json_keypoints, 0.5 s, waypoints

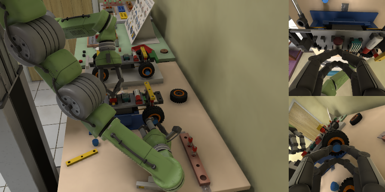R 413 -181 81, 1 98 -19, 69 -15 -71, 16, tips 18 -15 146, 18 17 147, -18 6 143, -18 -6 143. L 285 -80 173, 1 -57 -82, 100 1 1, 0, tips 18 8 147, 18 -4 144, -18 -5 147, -18 7 147. Base. Camera 281 -809 670, 14 80 -58, 99 -17 0
{"right": {"points": [411.7, -299.2, 104.2, 400.5, -178.8, 93.8, 425.4, -184.2, 67.9], "thumb": [18.1, -15.4, 146.3], "index": [18.4, 16.9, 147.3], "middle": [-18.4, 5.8, 142.6], "ring": [-18.4, -5.8, 142.5]}, "left": {"points": [283.7, -11.7, 271.7, 294.8, -79.7, 172.9, 274.8, -79.8, 172.8], "thumb": [18.2, 7.7, 146.7], "index": [18.4, -3.9, 143.9], "middle": [-18.4, -4.5, 147.3], "ring": [-18.4, 6.9, 147.1]}, "base": [0.0, 0.0, 0.000]}

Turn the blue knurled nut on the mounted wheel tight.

{"right": {"points": [412.9, -296.7, 118.9, 410.5, -177.3, 103.4, 409.3, -181.9, 82.7], "thumb": [18.4, -1.8, 141.3], "index": [18.4, -4.6, 137.6], "middle": [-18.4, -2.8, 138.8], "ring": [-18.4, 2.7, 138.7]}, "left": {"points": [284.5, -11.1, 261.0, 294.8, -79.0, 162.0, 274.8, -79.0, 162.0], "thumb": [18.5, 2.0, 143.7], "index": [18.4, 3.4, 142.6], "middle": [-18.4, 5.6, 142.5], "ring": [-18.4, -3.3, 142.2]}, "base": [0.1, 0.1, 0.000]}
